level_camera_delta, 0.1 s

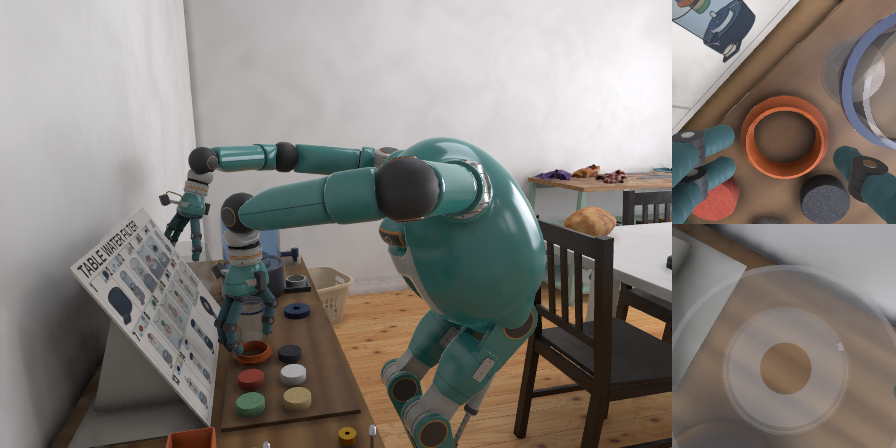R -399 308 1050, -25 94 -25, -69 1 72, 126, tips 0 -82 141, 12 80 143, -12 80 143. L -165 385 737, 1 100 0, 58 0 81, 65, tips 0 42 146, 12 -41 147, -12 -40 146. Base. Camera 438, 0 23 97, 100 2 0

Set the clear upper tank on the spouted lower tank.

R500445500500500501500t500516506i500487505m500487505 L501500500500500500501t500500500i500500500m500500500 B500500500
